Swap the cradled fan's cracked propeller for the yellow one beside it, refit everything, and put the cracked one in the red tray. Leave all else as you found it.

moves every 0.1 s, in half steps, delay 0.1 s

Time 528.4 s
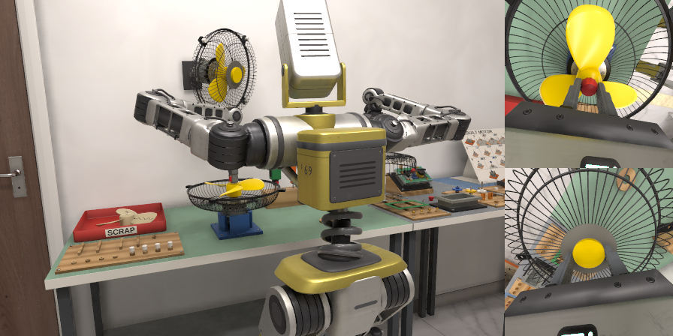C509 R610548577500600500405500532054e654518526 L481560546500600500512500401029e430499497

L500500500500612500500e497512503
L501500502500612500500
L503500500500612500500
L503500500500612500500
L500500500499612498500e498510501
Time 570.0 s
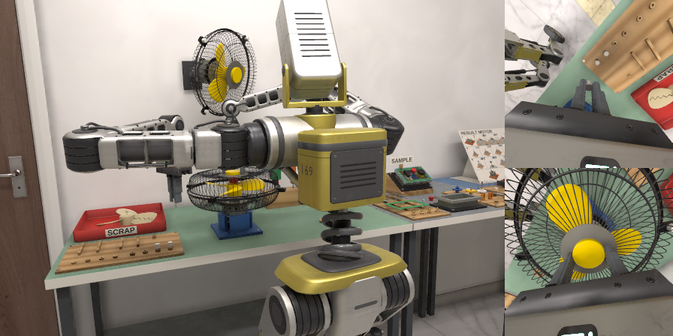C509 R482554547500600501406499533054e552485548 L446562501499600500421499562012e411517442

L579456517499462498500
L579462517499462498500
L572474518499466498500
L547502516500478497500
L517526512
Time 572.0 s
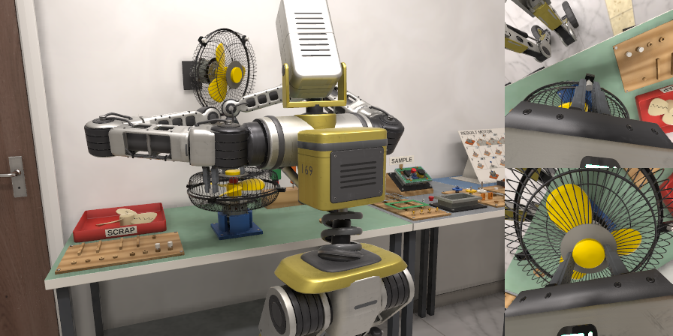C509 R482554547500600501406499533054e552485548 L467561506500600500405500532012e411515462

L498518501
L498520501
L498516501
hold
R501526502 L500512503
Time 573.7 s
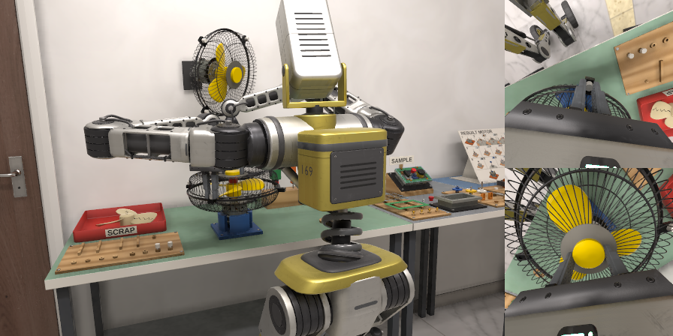C509 R481554546500600501405499532054e552485548 L467564506500600500405500532012e411515461

L498492501
hold
hold
L498494501500500500514
hold
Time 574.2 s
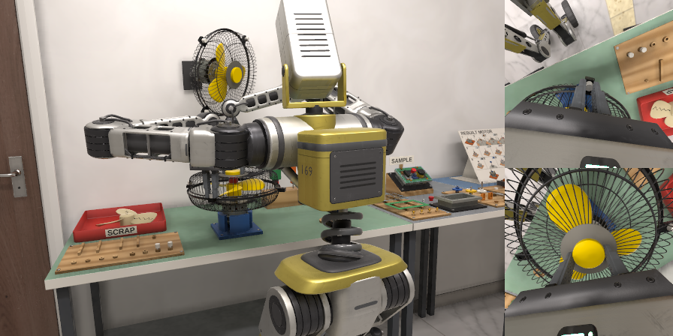C509 R482554547500600500405499533054e552485548 L467564506500600500405500532013e411515461

hold
hold
R502522499 L499494498
R502514499 L497476497
R502506499 L485470494500494500500
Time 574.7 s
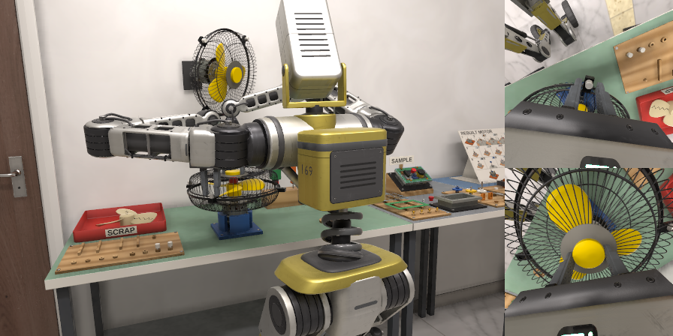C509 R482554547500600501405499533054e552485548 L466561506500600500405500532026e411514461

R502500499 L467482491500482500500
R502496499500502497516 L449504488499474498500
L440522490500468500500
R499488498 L438534492500466500500
R500474500 L438540492500464500500
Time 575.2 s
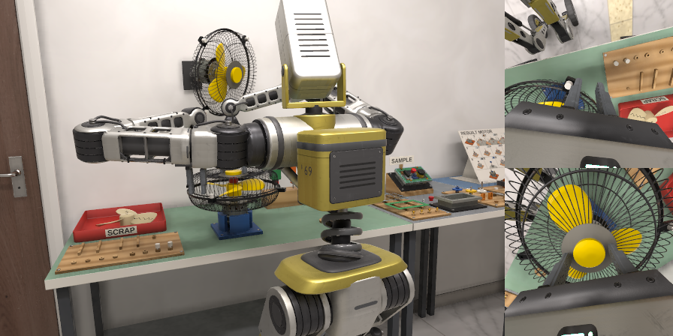C509 R482553546501600501406500533070e552484547 L455561504500600500401500512026e410516450

R500466500493500504491 L437540493500464500503
R500472500481502508500 L437538493498464501500
R501486502471504512487 L437538493500466503500
R498494501466504513500 L437538493501466502500
R500498500466504513490 L437540490500466500500
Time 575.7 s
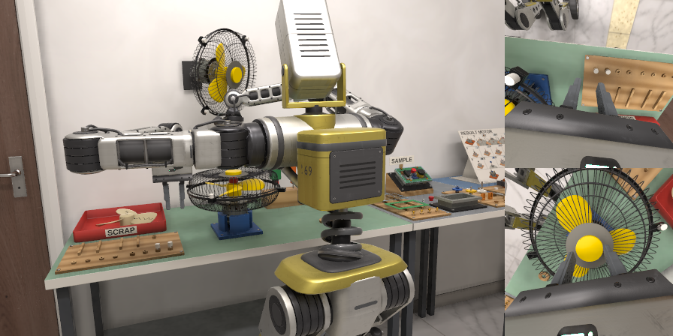C509 R482547546493598482406500535052e557487552 L437572501500600500403500476029e412521434

R500500500465504514500 L437544490500464500500
R500500500465504514490 L448556494500470500500
R500500500465504514500 L468572496501482502500
R500500500467504514491 L485570497501492502500
R498500501467504514500 L494554499
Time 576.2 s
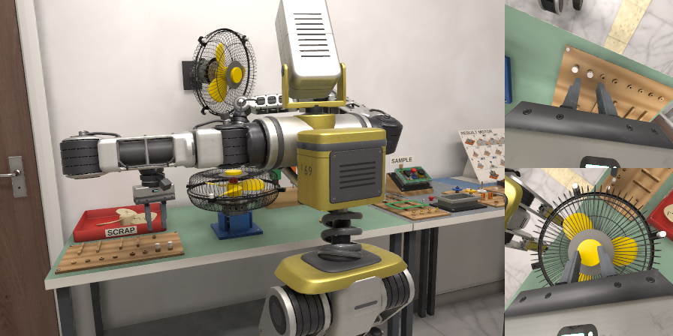C509 R482546546480586453408500539023e564498560 L426588500500600500410500456029e413522430

R498504501472504510497 L500534500
R500514500480502507500
R502514499 L501504502500500500500
R500508500497500503500
L500500500
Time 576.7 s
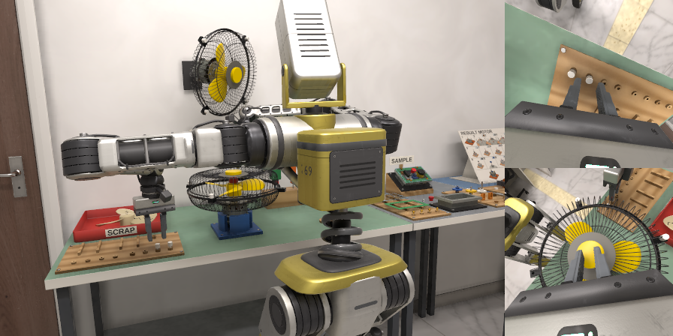C509 R482548547474577441408500540020e566505562 L425592500500600500410500456029e413523431

hold
hold
hold
hold
L502498499
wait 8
L500512500500500500497
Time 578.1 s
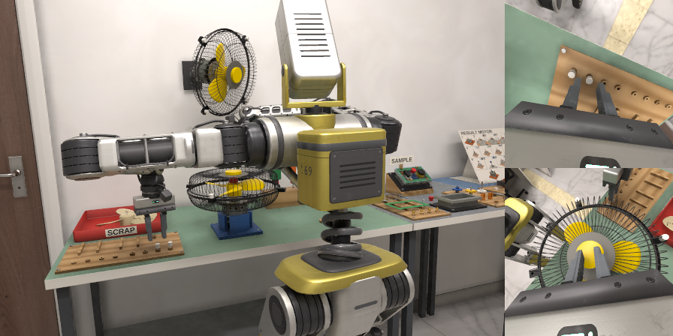C509 R481548547474576441409500540020e566505563 L426592500500600500410500456029e413523430

L500524500500500500493
L500530500
L498528501
L498518501
hold
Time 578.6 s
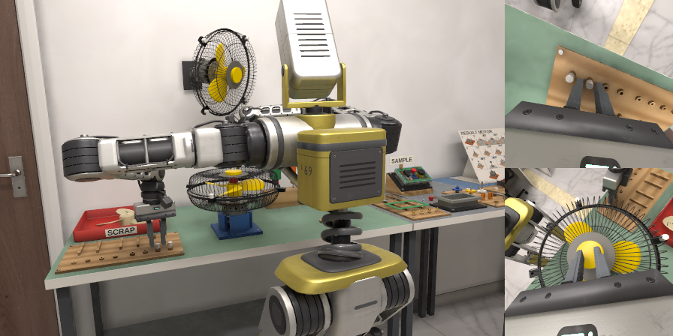C509 R481548547474576441409500540020e566505563 L426598500500600500410500456022e413524432

hold
L499500498500500500478
hold
L502500499
hold
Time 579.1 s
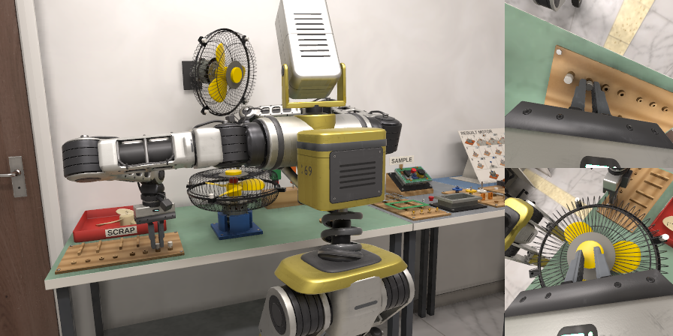C509 R481548547474576441409500540020e566505563 L425598500500600500410500456012e412524432

L500498500
L500484500
L500466500
L500440500
L503420500
L515404506500496500500
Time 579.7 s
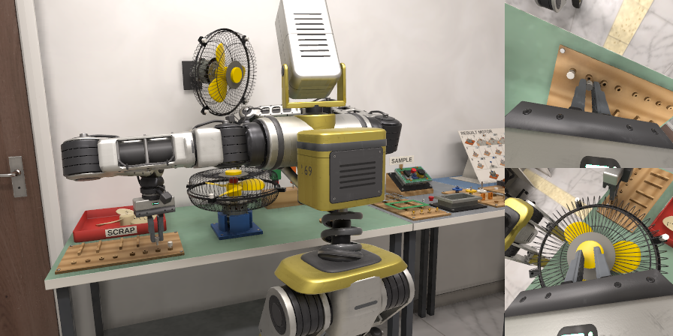C509 R481548547474576441409500540020e566505563 L425589500500600500410500456012e413522430

L529400513500492500500
L545404520497488500500
Re500500500 L556410524497484500500e488480551
L563412526500482500500
L565414524500482500500
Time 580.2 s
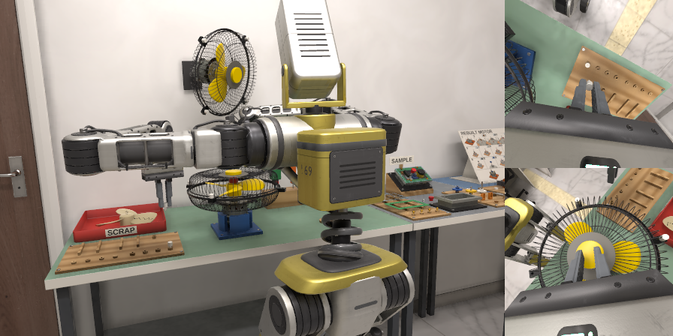C509 R481548547474576441409500540020e566505563 L434566503500600500414500448012e412520436

L570422525499482498500
L576430528500480500500
L588448531500478500500
L597468532500478500500e514460595
L602486532500478497500e524458594
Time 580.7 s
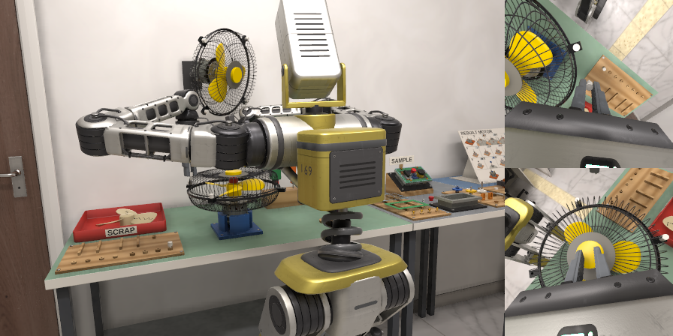C509 R481548547474576441409500540020e566505563 L457546511499600500426499432012e412509462

L605496532500476497500
L605502532502476499500
L606502534500476500500
R500506500 L606502534500476500500
R500512500e497498500 L605500532502478499500
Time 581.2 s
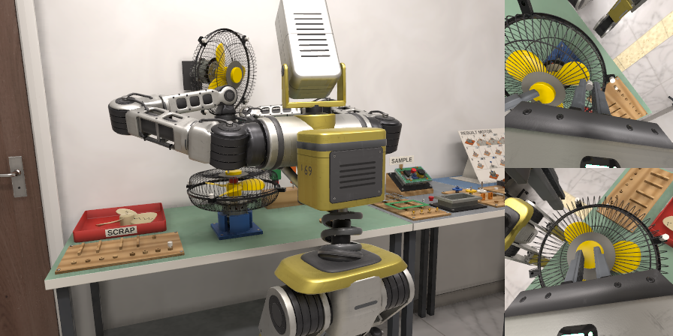C509 R481548547474576441408500540020e566505563 L482545519499600500441499420012e421501484

R500516500 L605500532502478499500
R500516500 L605500532502476499500
R500522500 L605502532502476499500e588472565
R500526500 L599506532502478499500e587476555
L577528530502482499500
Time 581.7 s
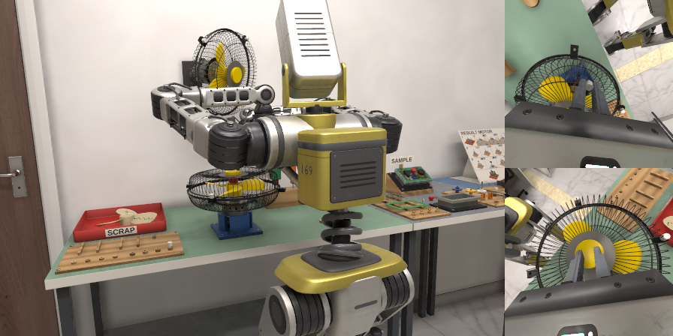C509 R482550547473576441409499540020e566506563 L513545528499600500461500408012e447492508

L549550524502488499500
R499528498 L520554515500494497500
L502546506
L497526503
L497508503
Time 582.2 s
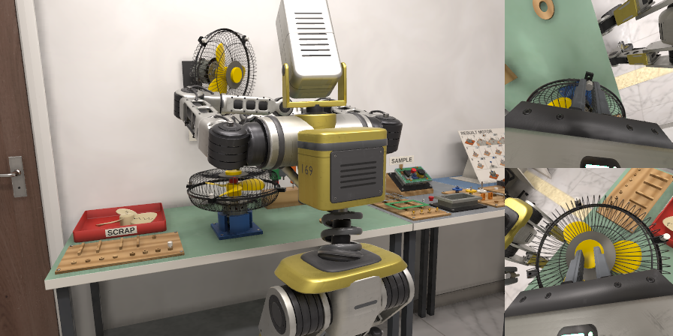C509 R482550547473575440409499540020e566506563 L522555532500600500468500405012e453496513

hold
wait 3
L495500504
hold
hold
hold
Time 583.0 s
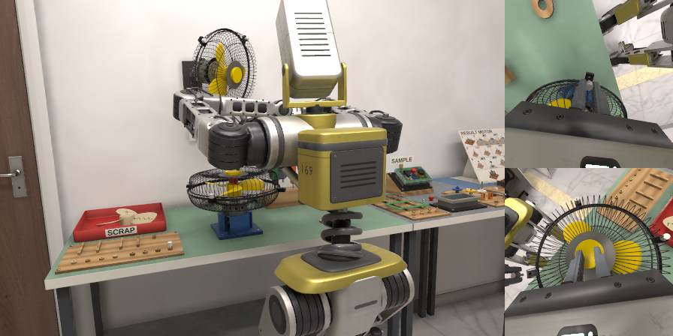C509 R482550547473575440409499540020e566506563 L522556532500600500468500405012e452497513

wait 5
L496512501
L496522501
L496524501
L497518503
L500516503
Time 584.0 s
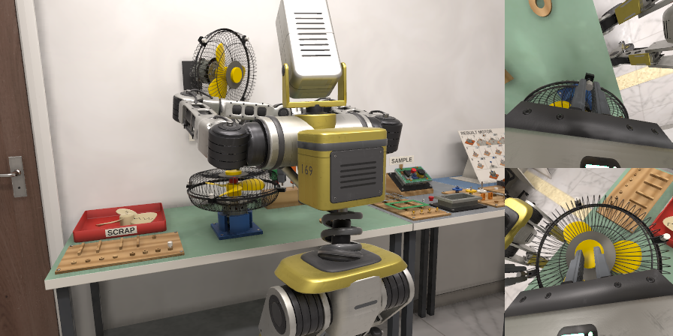C509 R482550547473575440409499540020e566506563 L521560532500600500468500405012e452498514

L500516503
L498518501
L498520501
hold
hold
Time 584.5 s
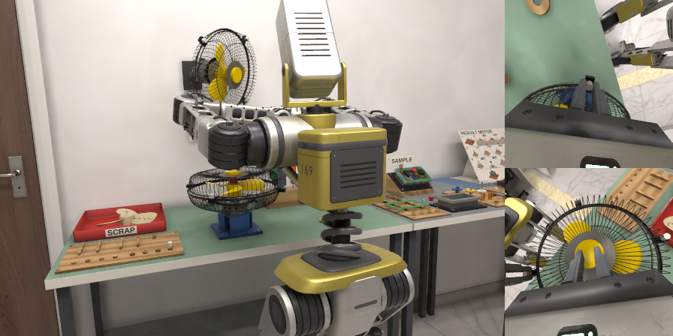C509 R482550547473576440408499540020e566506563 L521563532500600500468500405012e452500514

R497528500 L498512501
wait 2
L498516501
L498522501
L498528501
L496528501
